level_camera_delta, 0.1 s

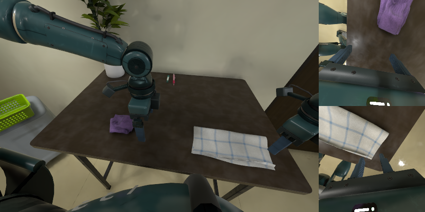R 344 332 188, 0 100 0, 90 0 43, 43. L -43 321 267, 1 100 -1, 14 1 99, 110. Base. Camera 1157, 0 68 73, 100 0 0

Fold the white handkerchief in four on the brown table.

R503502511500533500500 L449499522500498500501 B500500500
